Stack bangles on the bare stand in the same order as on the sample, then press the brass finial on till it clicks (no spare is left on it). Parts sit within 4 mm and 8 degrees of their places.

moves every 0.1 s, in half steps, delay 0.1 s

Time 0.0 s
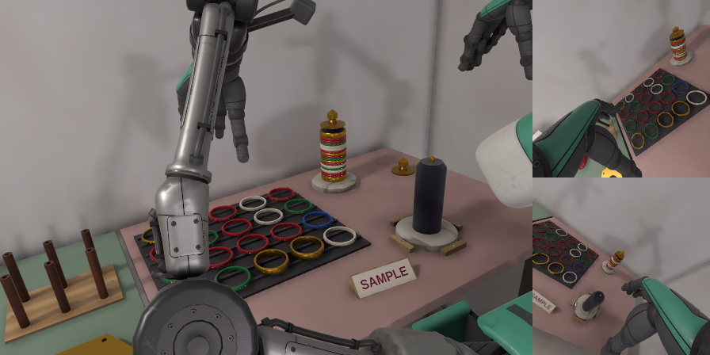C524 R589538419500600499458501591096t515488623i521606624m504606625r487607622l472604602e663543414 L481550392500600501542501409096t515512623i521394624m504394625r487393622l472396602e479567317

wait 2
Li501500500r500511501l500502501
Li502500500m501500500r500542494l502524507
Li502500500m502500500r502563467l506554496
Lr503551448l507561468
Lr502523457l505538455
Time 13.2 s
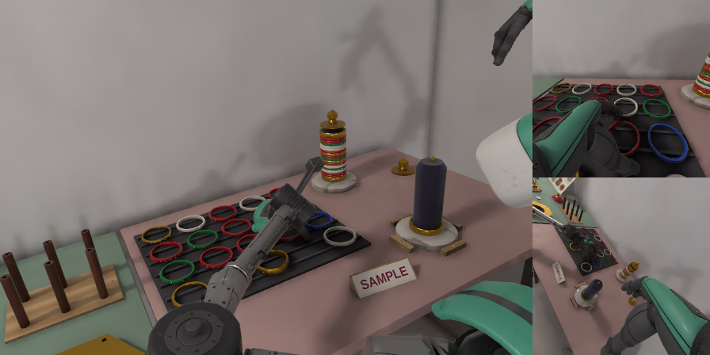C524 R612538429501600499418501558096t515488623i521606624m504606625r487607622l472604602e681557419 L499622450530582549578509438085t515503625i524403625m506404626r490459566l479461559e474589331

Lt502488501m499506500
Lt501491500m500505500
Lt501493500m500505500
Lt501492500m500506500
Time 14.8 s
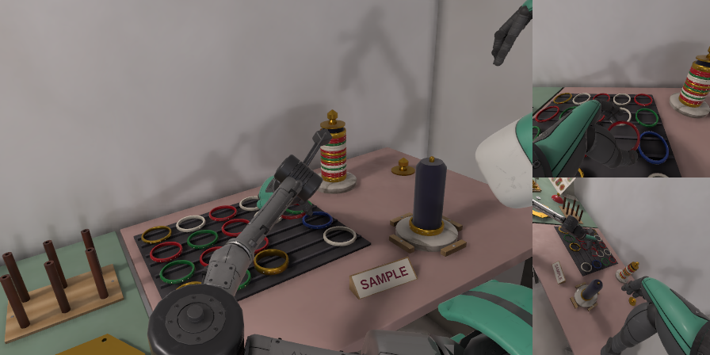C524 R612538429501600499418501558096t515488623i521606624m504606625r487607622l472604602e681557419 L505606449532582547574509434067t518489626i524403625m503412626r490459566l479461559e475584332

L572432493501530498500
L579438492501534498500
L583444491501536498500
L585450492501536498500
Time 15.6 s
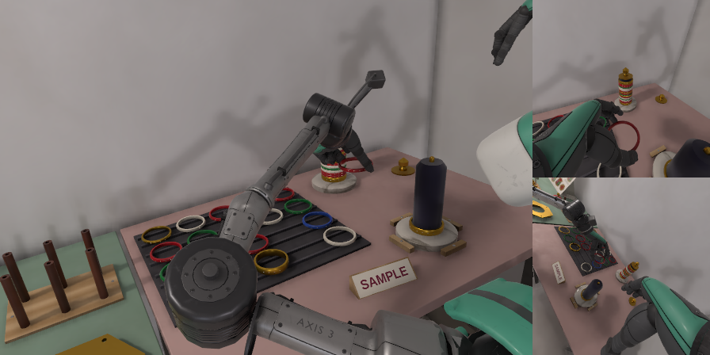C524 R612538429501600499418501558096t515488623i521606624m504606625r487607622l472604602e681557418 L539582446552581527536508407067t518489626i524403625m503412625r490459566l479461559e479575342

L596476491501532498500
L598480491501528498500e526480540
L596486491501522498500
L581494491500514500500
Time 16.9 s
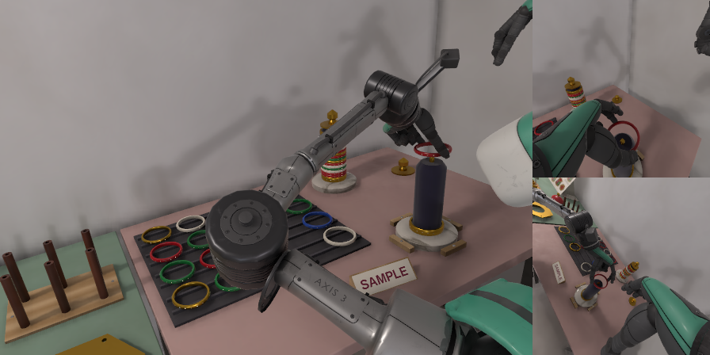C524 R612538429501600499418501558096t515488623i521606624m504606625r487607622l472604602e681557419 L574576442559580510506508401067t518489626i524403625m503412625r490459566l479461559e488570357

L500530500
L500542500
L498550499
L499566498e488522492
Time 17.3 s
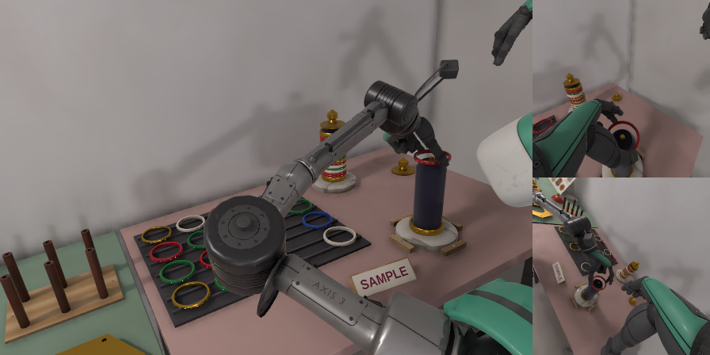C524 R612538429501600499418501558096t515488623i521606624m504606625r487607622l472604602e681557419 L574582442559580510506508401067t518489626i524403625m503412625r490459566l479461559e487572357

L501582498e488524492
L501590498
L501592498
L501586498
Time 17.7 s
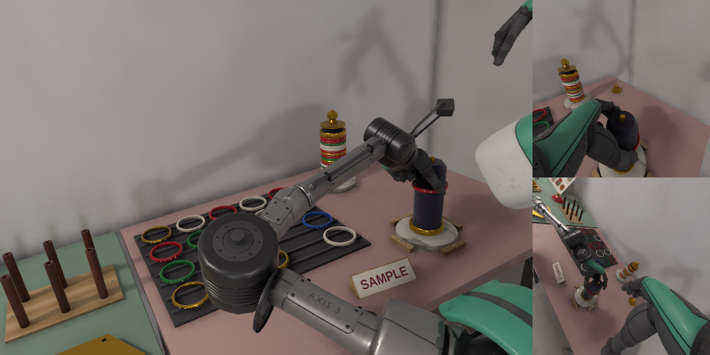C524 R612538429501600499418501558096t515488623i521606624m504606625r487607622l472604602e680558419 L574601442558580510506508401067t518489626i524403625m503412625r490459566l479461559e484580355

L501574498e494526498
L501554498
L501536498
L500518500
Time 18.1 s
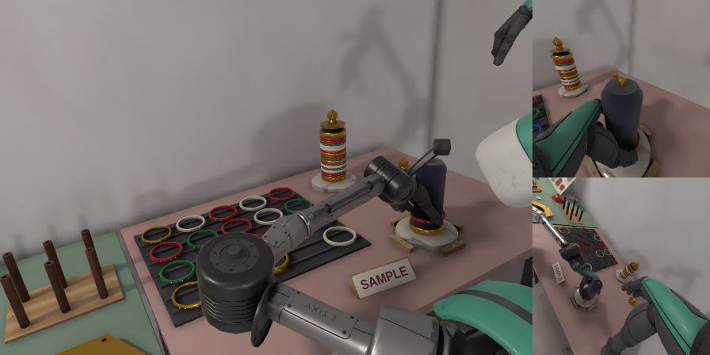C524 R612538429501600499418501558096t515488623i521606624m504606625r487607622l472604602e681557419 L574615442558580510506509401067t518489626i524403625m503412625r490459566l479461559e483585355

L500506500
hold
hold
hold
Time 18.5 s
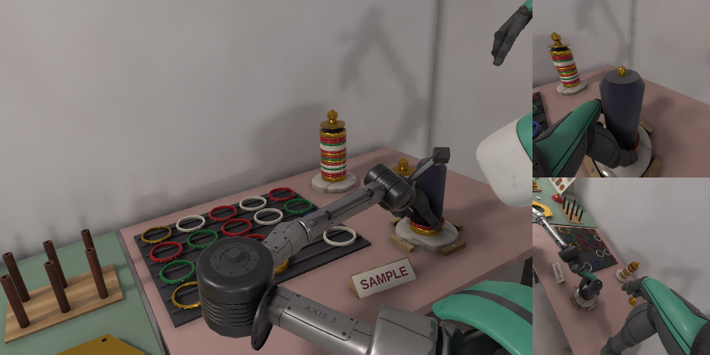C524 R612538429501600499418501558096t515488623i521606624m504606625r487607622l472604602e681557419 L574617442558581510506508401067t518489626i524403625m503412625r490459566l479461559e483585355

hold
Lt500497500m500503500
L500496500t500499500m500501500
L498490499t500501500i500499500m500499500
L494478498t500502500i500498500m500498500
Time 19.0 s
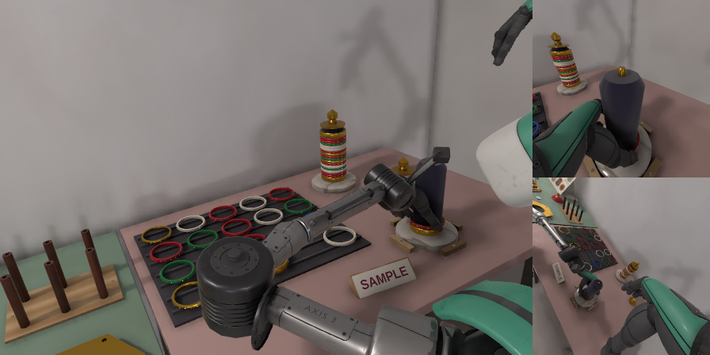C524 R612538429501600499418501558096t515488623i521606624m504606625r487607622l472604602e681557419 L574616442558581510506508401067t519489626i524403625m503411626r490459566l479461559e483585355

L492456500t500502500i500497500m500498500
L492434500t500503500i500497500m500497500
L494412500t498508500m501493500e505462495
L498396499t497510499i500501500m502494500e512454501
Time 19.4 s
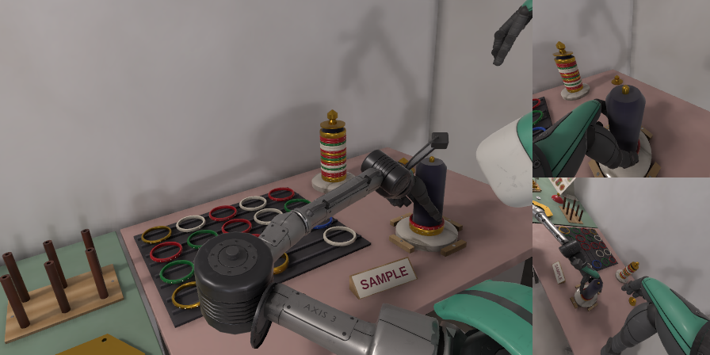C524 R612538429501600499418501558096t515488623i521606624m504606625r487607622l472604602e681557419 L572605442558580510506508401074t518492626i524399625m503408626r490459566l479461559e483580354

L500388500t497509499i500503500m503496500e515454504
L496396501i500504500
L465420501500498500500t499503499i500502500
L430458498500494500500
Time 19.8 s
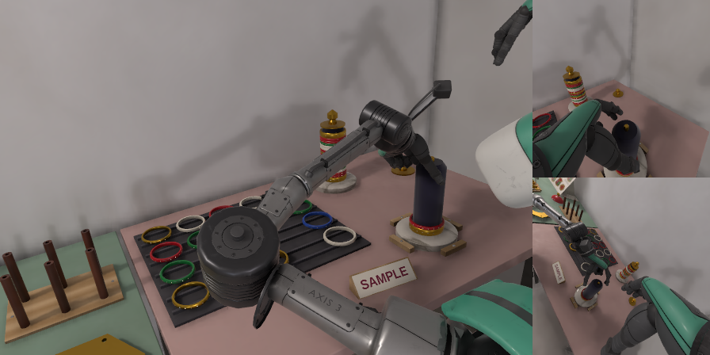C524 R612538429501600499418501558096t515488623i521606624m504606625r487607622l472604602e681557419 L572585442559580510506508401085t516502625i524402625m506403626r490459566l479461559e486573355

L405492497500486500500
L397518497500480500500e468518442
L397532497499474502500
L398534495499470502500
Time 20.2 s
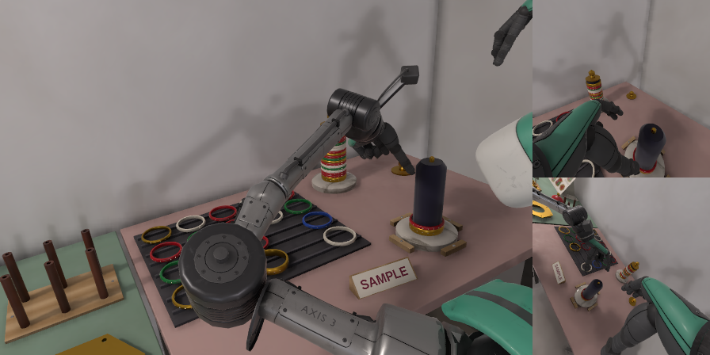C524 R612538429501600499418501558096t515488623i521606624m504606625r487607622l472604602e681557419 L551583442557580517518508402086t515503624i524403625m506403626r490459566l479461559e479576343

L400540496499468502500
L400542496499466502500
L402542496499466502500
L404542497499466502500e490514454
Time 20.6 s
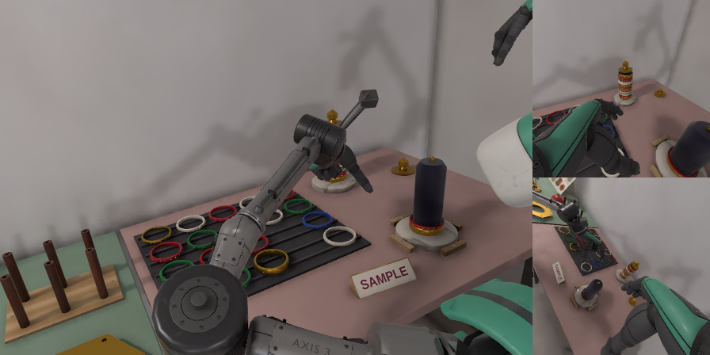C524 R612538429501600499418501558096t515488623i521606624m504606625r487607622l472604602e681557419 L532590441552581528538508408086t515503624i524403625m506403626r490459566l479461559e476581334

L404542497499464502500
L402542496499464502500
L402544496499466502500
L404546497499470502500
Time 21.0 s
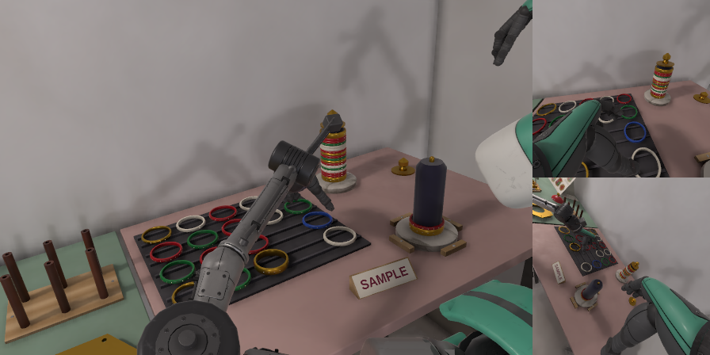C524 R612538429501600499418501558096t515488623i521606624m504606625r487607622l472604602e681557419 L507601441541581541562508422086t515503624i524403625m506403626r490459566l479461559e474586323

L404546497499472502500
L405544497498474501500
L419538499500482500500e500508485
L438528500500490500500e500502485
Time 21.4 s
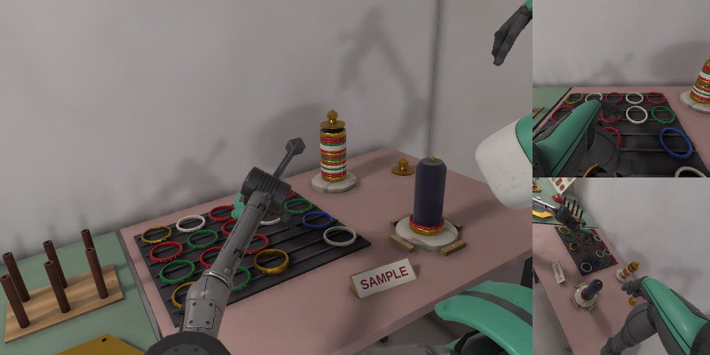C524 R612538429501600499418501558096t515488623i521606624m504606625r487607622l472604602e681557419 L487610440532582548576508436086t515503624i524403625m506403626r490459566l479461559e473589318

L465514499
L488504499
hold
hold
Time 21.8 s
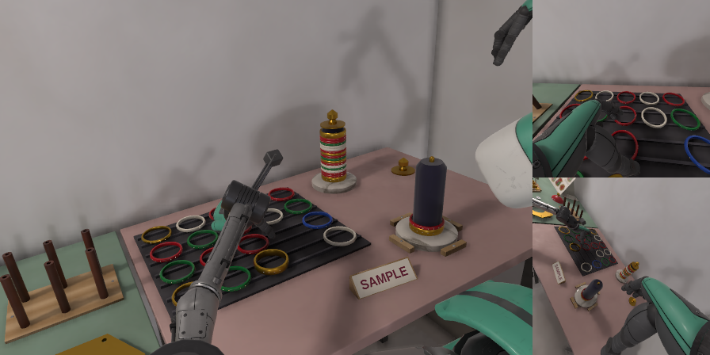C524 R612538429501600499418501558096t515488623i521606624m504606625r487607622l472604602e681558419 L480613440530582549578508438086t515503624i524403625m506403626r490459566l479461559e473589317

hold
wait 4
L501520496
L502540494
L499542496500498500500
